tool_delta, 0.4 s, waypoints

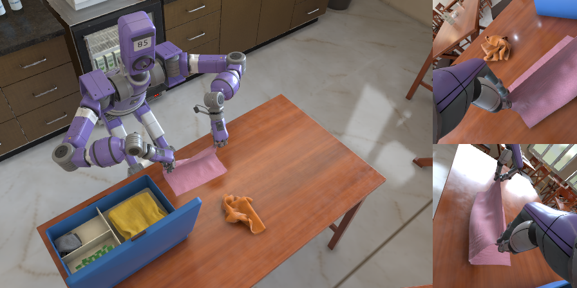R -166 1376 1018, 9 100 1, 98 -9 16, 0, tips 14 41 126, 22 50 126, 3 49 127, -13 47 122. L 45 1375 1145, -4 100 9, -36 -10 93, 0, tips 14 -41 125, 22 -50 125, 4 -45 124, -12 -47 121. Base. Camera 1486, 3 77 64, 100 -3 0

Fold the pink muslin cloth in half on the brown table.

R532489492503500500500t503516495i498489496m501494497r500500500 L505537499507500500500t502487495i499508497m500502499r500499500 B500500500
